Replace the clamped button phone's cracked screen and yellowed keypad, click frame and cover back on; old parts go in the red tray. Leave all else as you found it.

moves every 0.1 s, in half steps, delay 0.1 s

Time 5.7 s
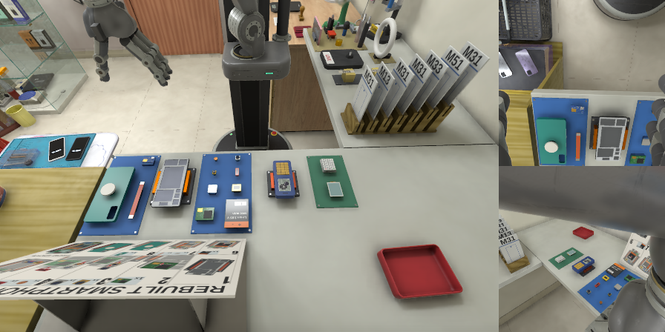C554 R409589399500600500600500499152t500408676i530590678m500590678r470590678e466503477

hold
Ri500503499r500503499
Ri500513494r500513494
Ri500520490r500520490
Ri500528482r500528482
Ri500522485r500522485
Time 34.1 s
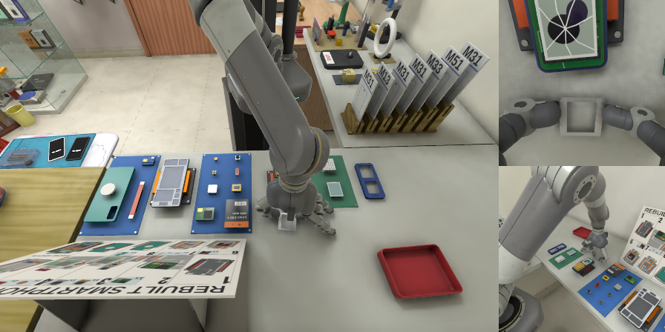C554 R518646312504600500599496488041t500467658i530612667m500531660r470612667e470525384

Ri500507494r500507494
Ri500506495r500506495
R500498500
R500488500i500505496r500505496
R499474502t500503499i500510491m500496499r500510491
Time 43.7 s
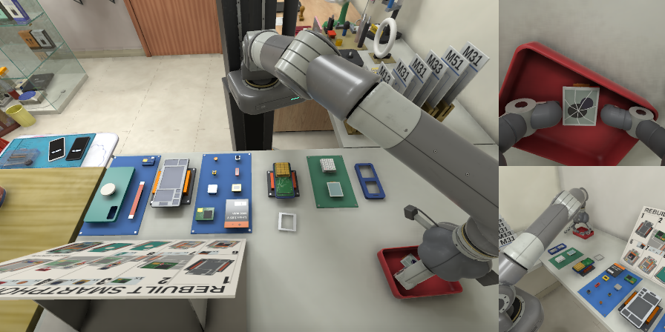C554 R590645281503600502586496551038t500468658i530622659m500529660r470622659e523561353

R490434515500504500500i500505496r500505496
R474438537500510500500
R458456561500518500500e430424530
R448476576500524500500i500501499r500501499e419426534
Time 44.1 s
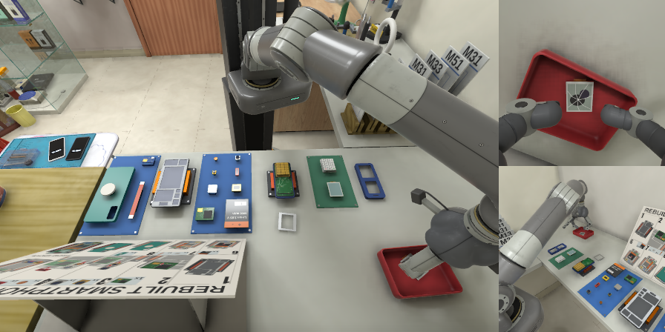C554 R587632285503600501588497548038t500468658i530624658m500529660r470624658e518551356

R446492582500526500500e423432540
R446500582502526501500e433438544
R443500583502528501500e441440550
R443500583502528501500e448444555
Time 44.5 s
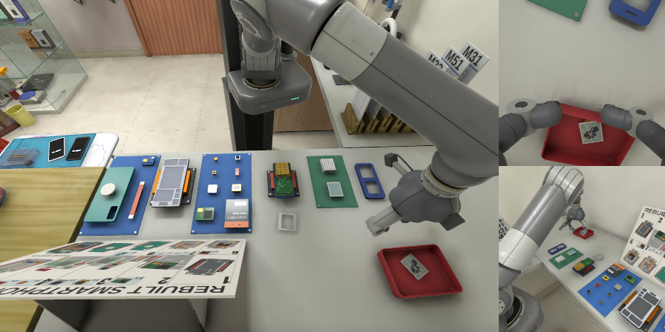C554 R575629302503600499595497530038t500468658i530625657m500529660r470625657e501535366

R445500584502528501500
R446500582502524501500
R447506578502520501500
R456522566504514500500
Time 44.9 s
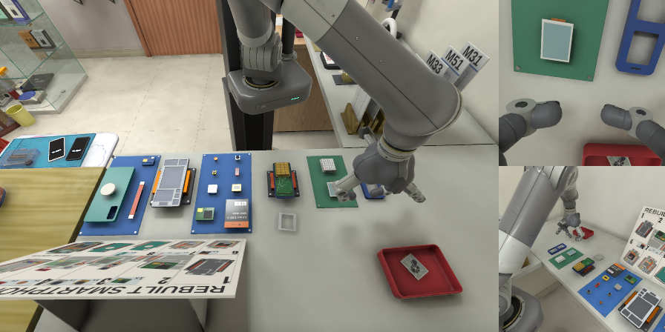C554 R562630321503600498600498509038t500468658i530625657m500529660r470625657e491522380

R467538549503508499500
R482538523502504501500
R495528507e495512485
R502516501
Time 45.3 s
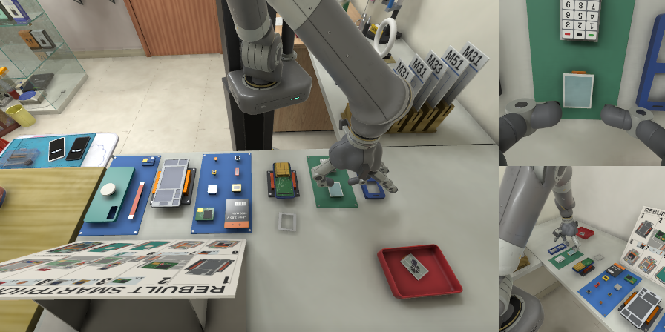C554 R555636332503600499600497501038t500468658i530625657m500529660r470625657e487517387

hold
hold
hold
R497508501
